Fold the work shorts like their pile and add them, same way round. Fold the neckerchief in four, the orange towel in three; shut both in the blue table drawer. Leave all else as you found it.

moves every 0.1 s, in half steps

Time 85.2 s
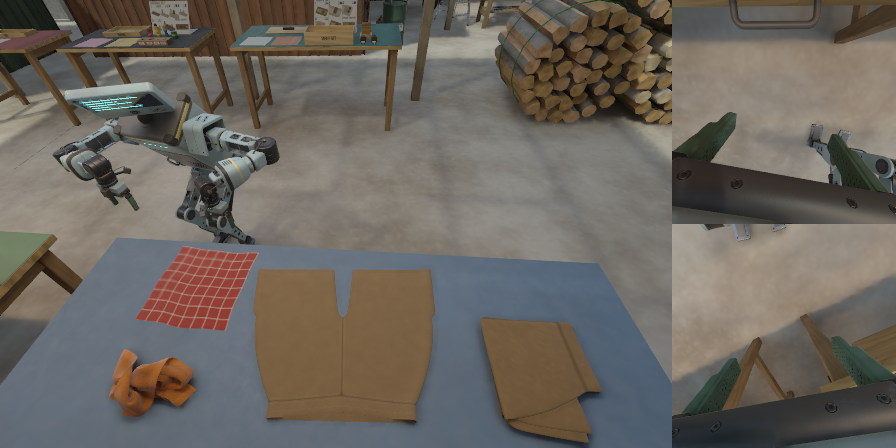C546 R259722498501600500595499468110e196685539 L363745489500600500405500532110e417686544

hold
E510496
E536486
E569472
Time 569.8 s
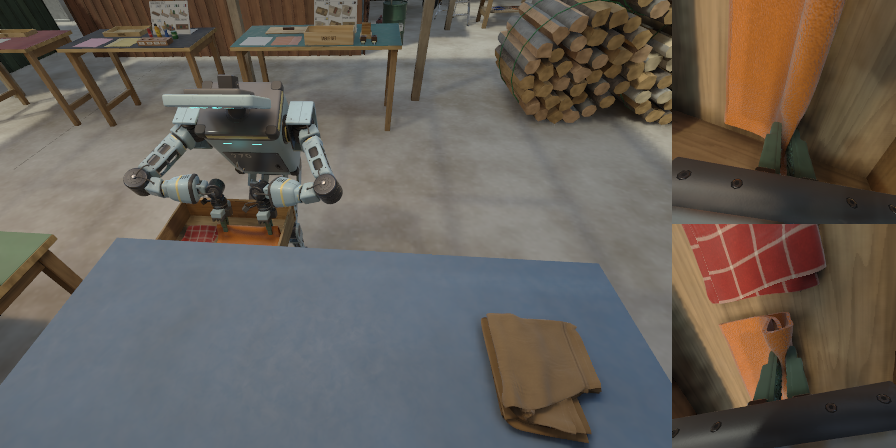C546 R362759493499598479509521597007e287694504 L417762489505598479508521597008e486692482

R501506510502500500500 L501508510502500500500
R501508510 L501508510
R501508508 L501508508
R501508508 L501506508
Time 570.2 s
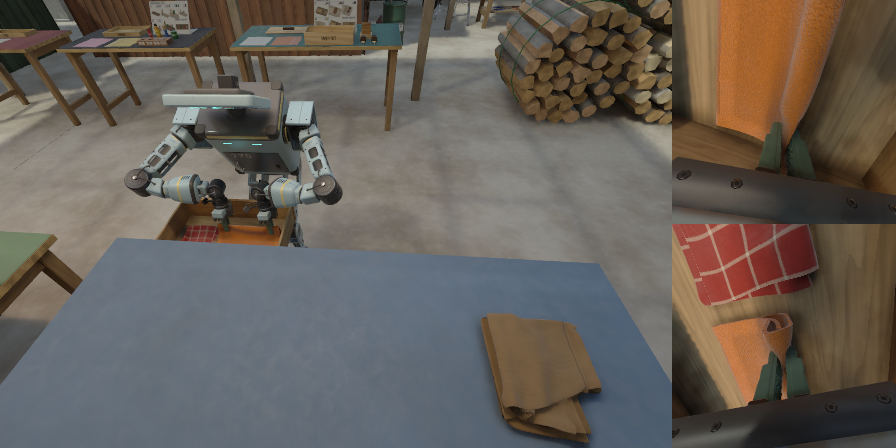C546 R363761495499598480509520598007e287696505 L417764491505598480508520598008e486693482

R501508510502500500500 L501506508502500500500
R501508510 L501508508
R501508508502500500500 L501508508
R501508508 L501508510502500500500
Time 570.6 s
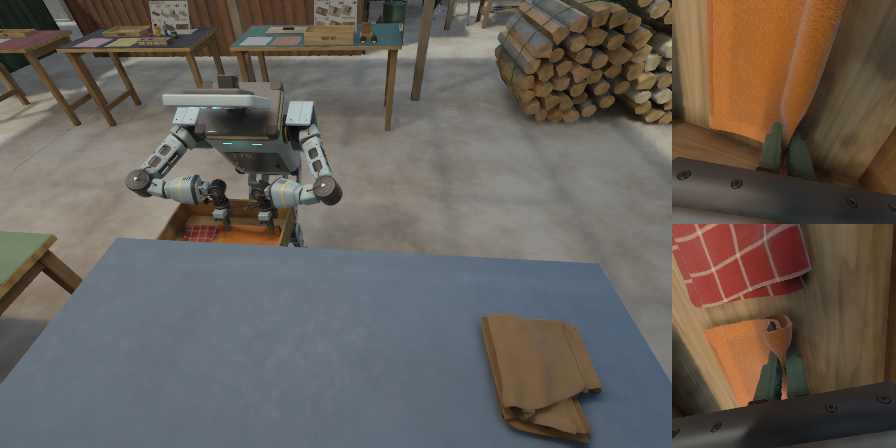C546 R363762497499598482509518598007e288697505 L417765492505598481508519598008e486694483

R501506510502500500500 L501508510
R501506510 L501508508
R501506508 L501506508
R501504506 L501504506
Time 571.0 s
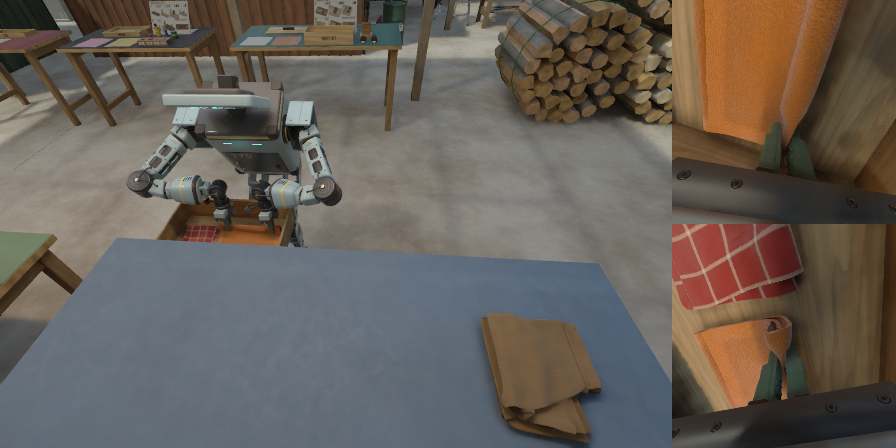C546 R363764499499598483509517598007e288698505 L417767495506598482508517598008e486696483

hold
hold
R501502506506500501513 L501500506506498499512
R501502512512498501527 L501502512512498499526
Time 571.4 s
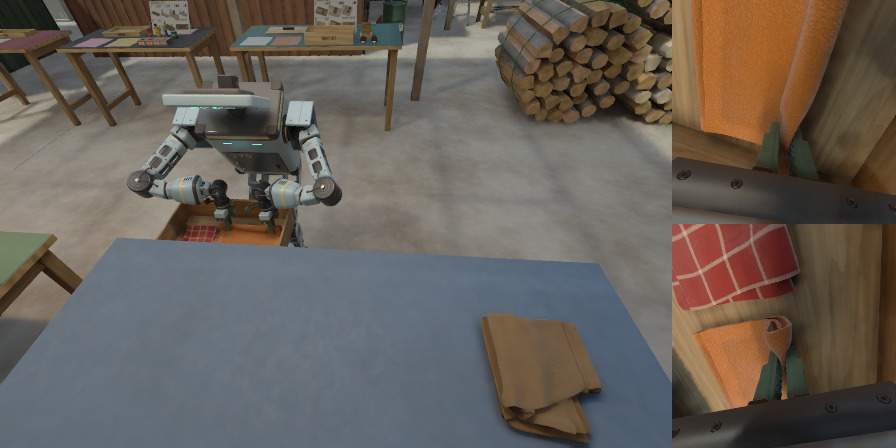C546 R363764499499599483509517598007e288699505 L417767495506598482508517598012e486696483

R501500514514498499500 L503500516514500499500
R499498516514500499514 L503498516514500499511
R499498516516500499500e500490498 L501498514516500499500
R501498514518500498500 L501500514518500498500
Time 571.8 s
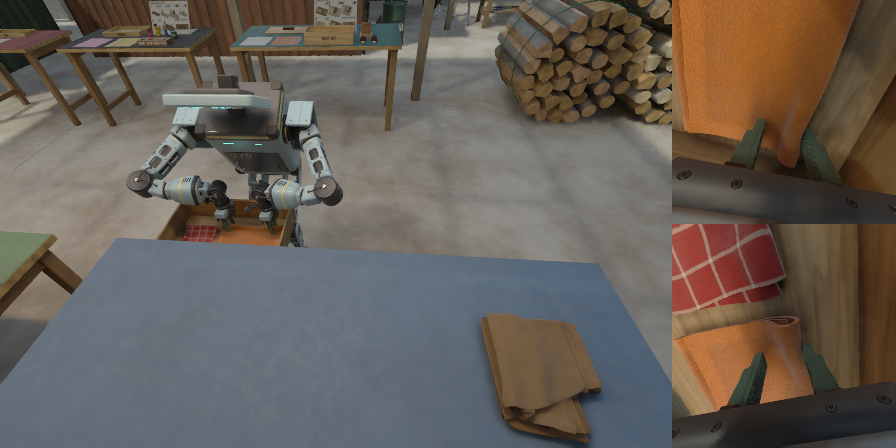C546 R363764503500600496508504600044e288698505 L417767499507600495508505600044e486696484

R501496514518500500500 L501498516518500498500
R502494518518500500500 L502496518518500498500
R501492516516500499500 L502492518518500498500
R501490514514500499500 L503490516514500499500
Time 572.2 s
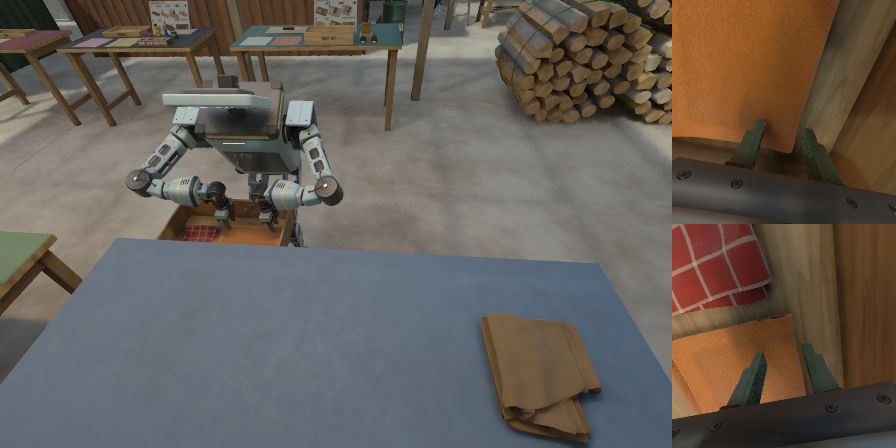C546 R364763506500600509508491599044e288697505 L418766502507599508508491599044e487696484

R499480510506500499500 L503480510
R501466506498500500500 L500466504498500500500e499478492
R500444498492500501500 L500444498492500501500e497464488
R499424492488500501500 L499426492488500499500e497454484
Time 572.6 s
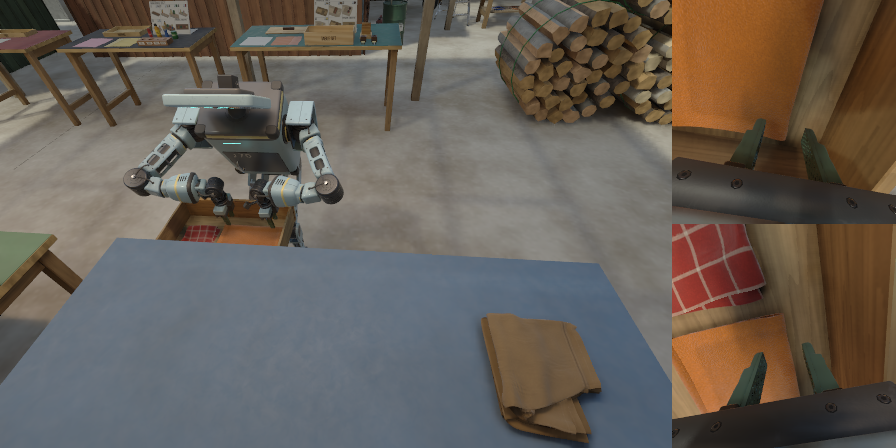C546 R364757508500600510508490599044e287693504 L418760504507599509508490599044e488691483

R499416486486500501500 L501416488486500499500
R499416484486500501500 L501414484486500501500
R499422484488500501500 L501422484488500501500
R499432486492500501500 L499434486490500501500
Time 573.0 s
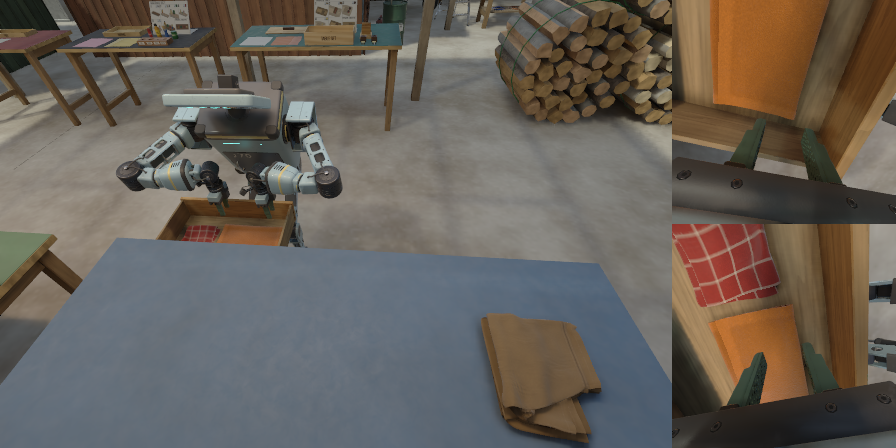C546 R363739505500600499508501600044e287683501 L418742501506600499508500600044e487681480

R499452488496500500500e501466494 L497452490
R499472492e502474496 L499470494
R502488496 L500488498
R502496500
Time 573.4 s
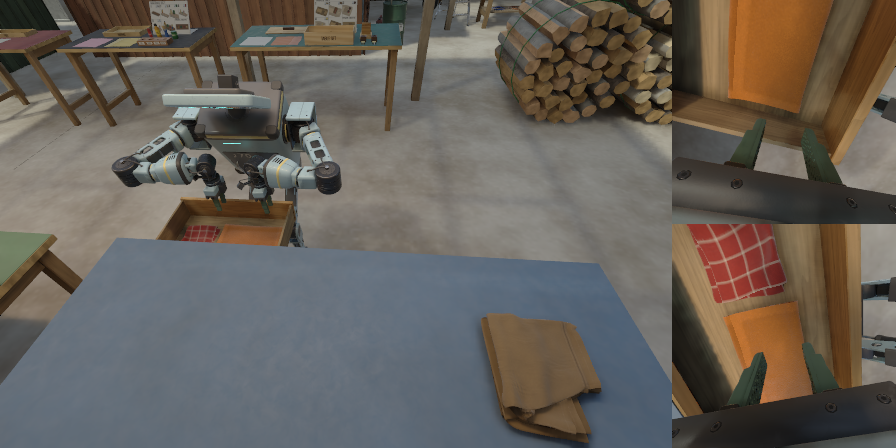C546 R363730503500600497508503600044e287678500 L417732499506600496508503600044e487676479

L500500500
R498500500
B499500500
B493500500
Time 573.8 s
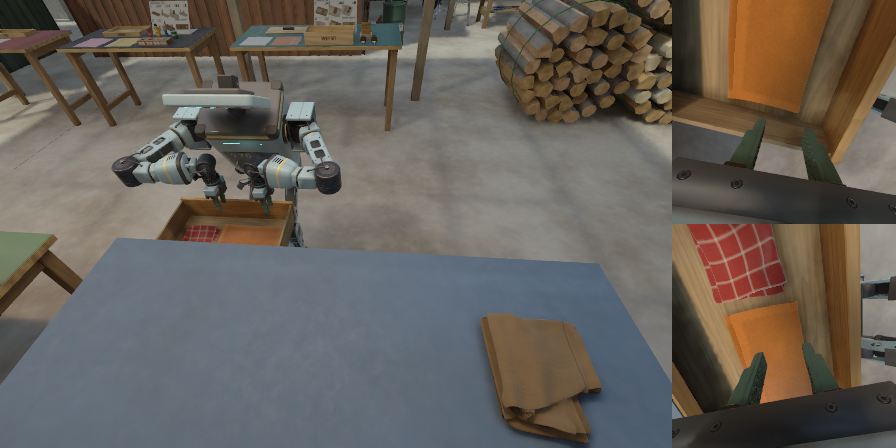C546 R363730503500600497508503600044e287678500 L417732499506600496508503600044e487676480

B480500501
B466500501
B453500501
B445500501
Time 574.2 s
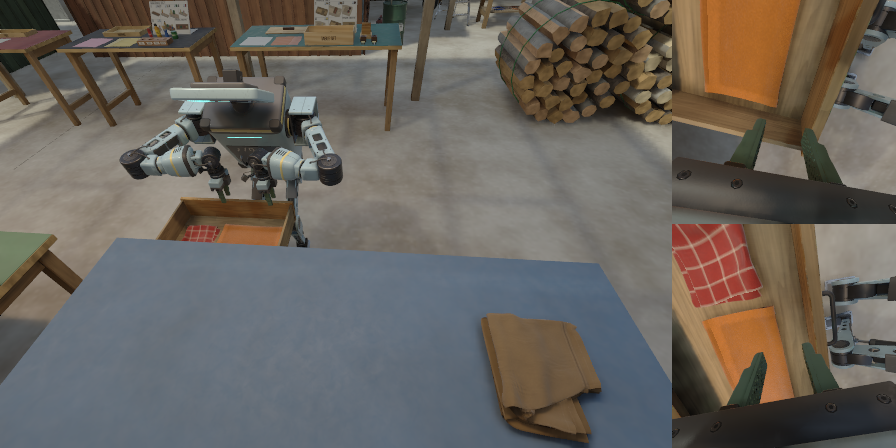C546 R365730519500600497508503600044e288678513 L419732515506600496508503600044e489676493

B440500502
B440500502
B443500502
B449500502
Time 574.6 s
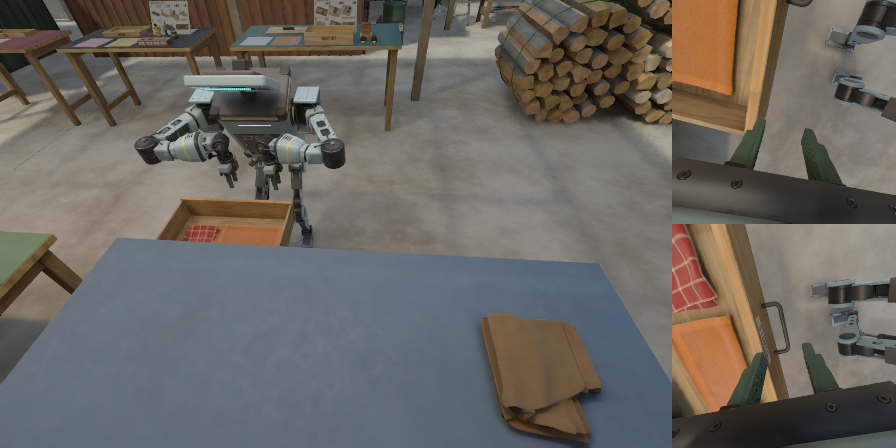C546 R368730545500600497507504600044e291678538 L422732541506600496507503600044e492676519

B459500501
B472500501
B486500500
hold
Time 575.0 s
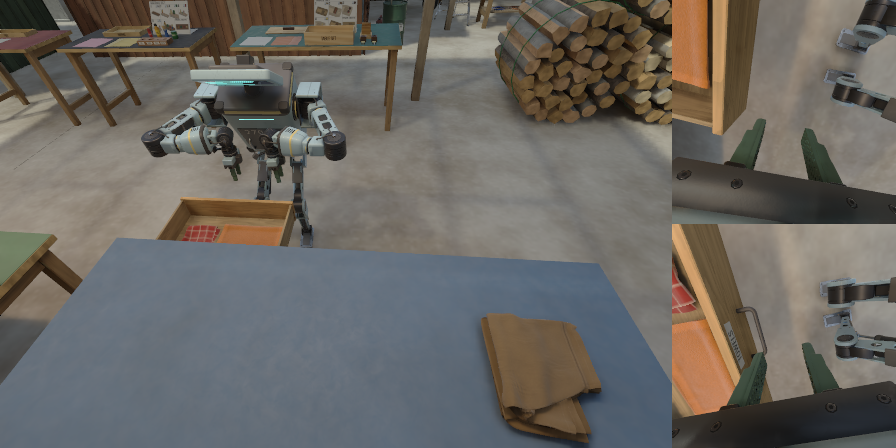C546 R369729556500600496507504600044e292678552 L423732552506600496507504600044e493676533

hold
hold
hold
hold
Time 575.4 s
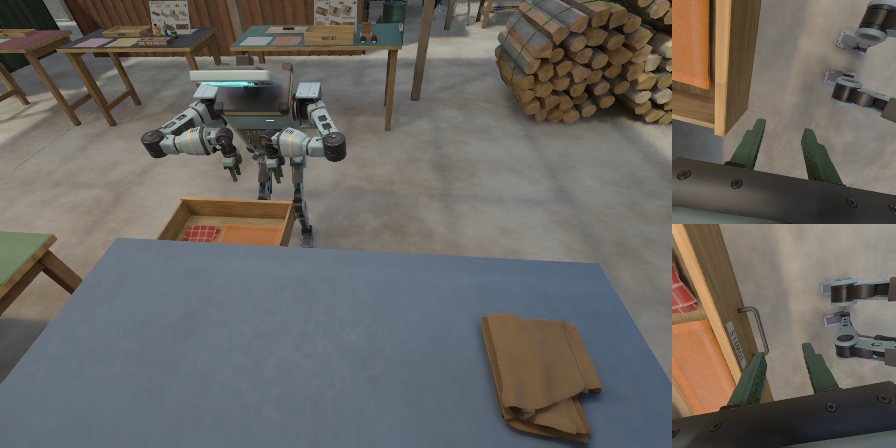C546 R369730555500600497507503600044e292678551 L423732551506600496507503600044e493676532

hold
hold
R502514494496500500493
R503530486492500501476
R502546476488500501500
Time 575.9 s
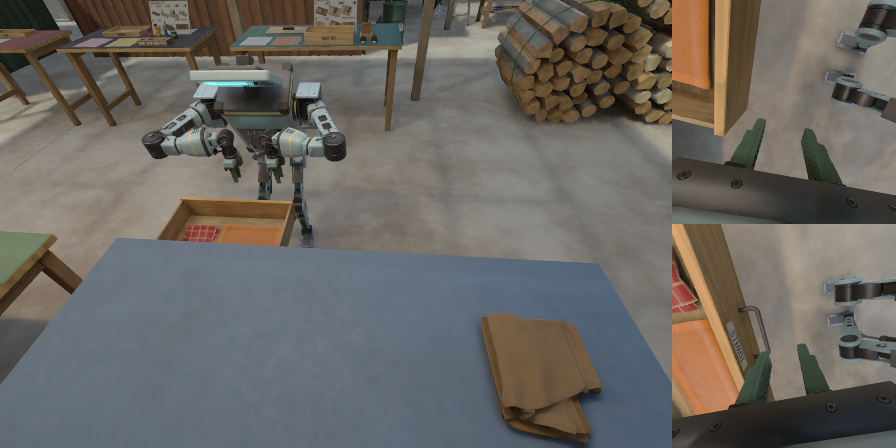C546 R369732554499600495507505600032e293679551 L423732551506600496507503600044e493676533

R503558468484502501483
R503558464482502499500
R503552462478500500500
R501544464476500502500
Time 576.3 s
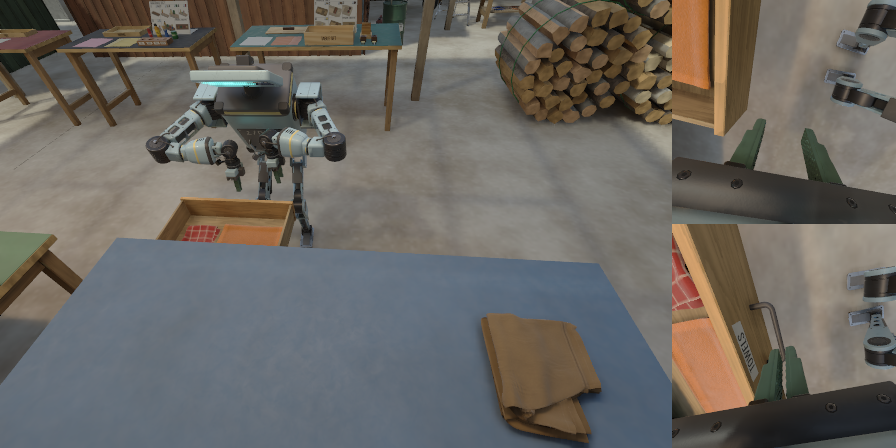C546 R369745546499598480508520598006e294686552 L423732551506600496507503600044e493676533

R503536468474500502494
R503528468474500502500
R502522470476500502500
R500514476480500500500
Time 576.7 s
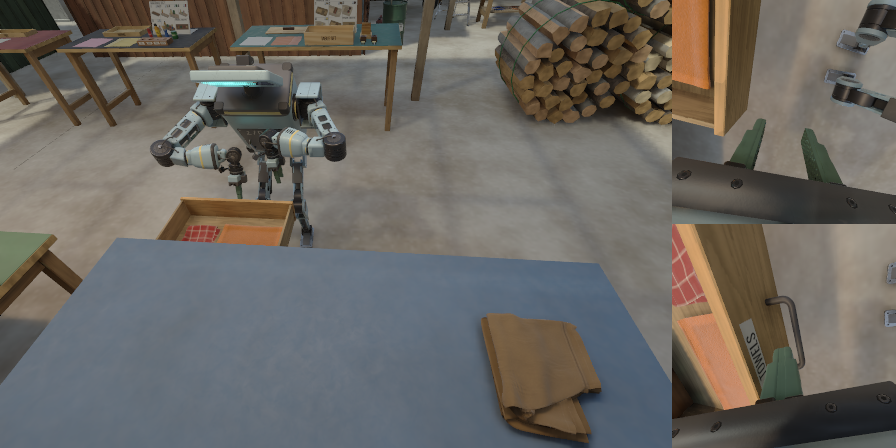C546 R370752538497593463507537592000e296691552 L423732551506600496507503600044e493676533

R499506484486500499500
R499502492492500501500e504494496
Re504494496
hold
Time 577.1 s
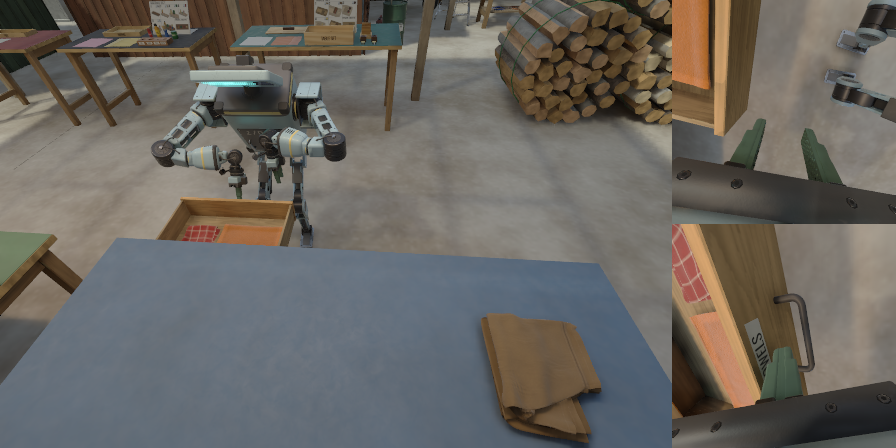C546 R369753536496590456507544590000e296691552 L423732551506600496507503600044e493676533

hold
R499500488496500500500
R498498472492500501500
R496498456486500501500
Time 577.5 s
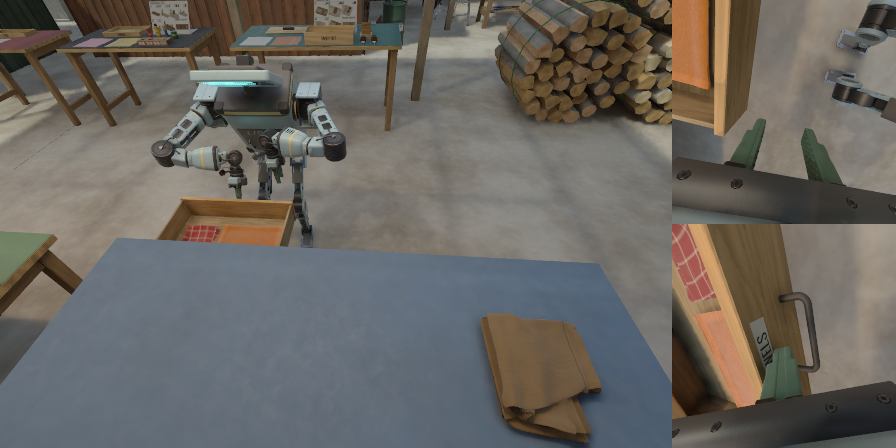C546 R369753534496589454507546589000e296691552 L423732551506600496507503600044e493676533

R495498444482500501500
R495498432478500502500
R494496430478500502500
R494496430478500502500e502492496
